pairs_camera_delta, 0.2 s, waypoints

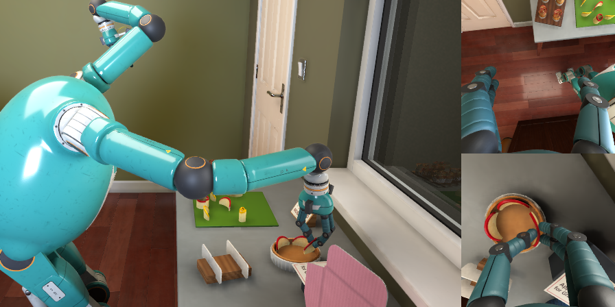R 219 223 1152, 5 91 42, 81 21 -55, 1, tips 0 -10 146, 12 9 147, -12 8 147. L -421 -340 1731, 33 90 28, -3 30 -95, 126, tips 0 75 145, 12 -74 147, -12 -74 147. Base. Camera 634, 5 -95 -30

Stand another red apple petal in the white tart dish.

R: position x=-1 y=+13 z=+4 grip=-1 thumb thumb_x=+0 thumb_y=+1 thumb_z=+0 index index_x=+0 index_y=+0 index_z=+0 middle middle_x=+0 middle_y=+0 middle_z=+0 | L: position x=+0 y=+0 z=+0 | base forward=+0 left=+0 turn_left=+0.0
